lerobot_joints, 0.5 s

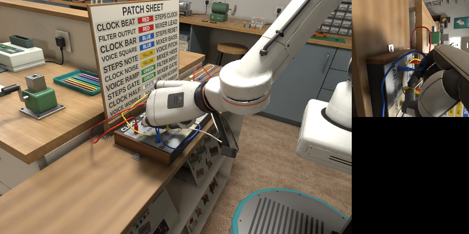R joints -58 27 111 -94 62 54, 521 351 62, 35 -60 -72, 87 50 1, 0, tips 24 53 155, 26 79 157, 9 64 90, -14 61 80, -31 59 73. Torso joints 459. Base. Camera 245 830 421, 40 -76 -51, -87 -50 6
{"j1.pos": -58.3, "j2.pos": 27.4, "j3.pos": 111.1, "j4.pos": -94.2, "j5.pos": 62.2, "j6.pos": 53.9, "grip.pos": 0, "thumb_x.pos": 23.9, "thumb_y.pos": 53.5, "thumb_z.pos": 155.2, "index_x.pos": 26.3, "index_y.pos": 78.6, "index_z.pos": 157.0, "middle_x.pos": 9.4, "middle_y.pos": 63.6, "middle_z.pos": 89.9, "ring_x.pos": -14.1, "ring_y.pos": 61.3, "ring_z.pos": 80.3, "little_x.pos": -31.2, "little_y.pos": 59.3, "little_z.pos": 72.8, "t1.pos": 459.1, "forward.pos": 0.0, "left.pos": 0.0, "turn_left.pos": 0.0}

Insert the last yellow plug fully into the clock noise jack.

{"j1.pos": -58.8, "j2.pos": 27.9, "j3.pos": 110.4, "j4.pos": -93.9, "j5.pos": 62.8, "j6.pos": 53.2, "grip.pos": 0, "thumb_x.pos": 25.5, "thumb_y.pos": 62.5, "thumb_z.pos": 151.1, "index_x.pos": 27.2, "index_y.pos": 70.7, "index_z.pos": 153.0, "middle_x.pos": 9.4, "middle_y.pos": 63.6, "middle_z.pos": 88.9, "ring_x.pos": -14.3, "ring_y.pos": 61.4, "ring_z.pos": 80.2, "little_x.pos": -30.6, "little_y.pos": 59.3, "little_z.pos": 72.9, "t1.pos": 459.1, "forward.pos": 0.0, "left.pos": 0.1, "turn_left.pos": 0.0}
